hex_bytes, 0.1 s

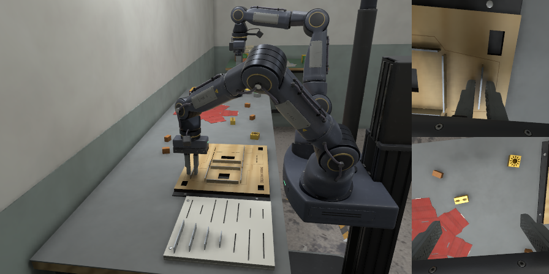R 145 236 1422, 0 100 0, -17 0 -99, 110. L -59 497 939, 0 100 -1, -99 0 16, 14. Base. Camera 512, -1 37 93, 100 3 0

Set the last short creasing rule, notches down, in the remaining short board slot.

80080080080080080000083B7E979A800800800DF1800800800
